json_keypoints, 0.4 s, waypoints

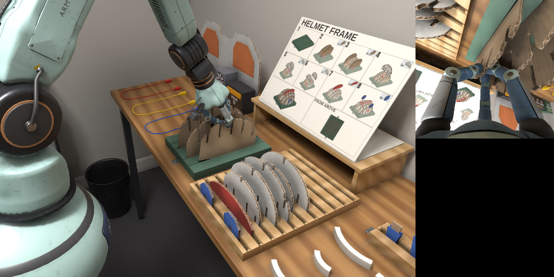R 475 139 108, 43 0 -90, -1 100 -1, 0, tips 0 -12 145, 5 4 146, -5 4 145. Base. Camera 34 -594 587, 39 75 -53, 88 -47 -1
{"arm": {"points": [423.7, 139.4, 216.9, 475.2, 129.4, 108.5, 474.9, 149.6, 108.4], "thumb": [0.0, -11.6, 145.4], "index": [4.8, 4.1, 145.6], "middle": [-5.0, 4.1, 145.0]}, "base": [0.0, 0.0, 0.000]}

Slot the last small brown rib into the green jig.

{"arm": {"points": [421.0, 139.2, 212.6, 475.6, 114.9, 105.6, 475.0, 164.2, 105.5], "thumb": [0.0, 13.6, 128.8], "index": [-24.1, -13.9, 117.8], "middle": [23.0, -12.9, 118.4]}, "base": [0.0, -0.1, 0.000]}
